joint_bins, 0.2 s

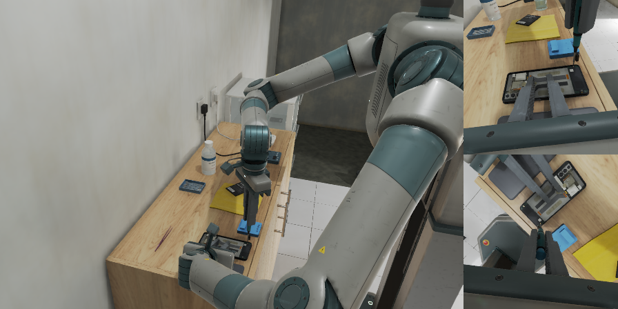R joints 63 2 -94 104 -118 92 65, 409 112 101, 0 0 -100, 61 -79 0, 14. L joints 31 50 -69 88 -54 44 -98, 480 154 19, 0 -87 -49, -100 0 0, 22. Torso joints 790. Base. Camera 283 878 726, 21 -86 -47, -97 -25 3

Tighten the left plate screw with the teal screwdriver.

115 128 141 128 118 142 205 1 128 128 128 128 128 128 128 44 128 128 128 128
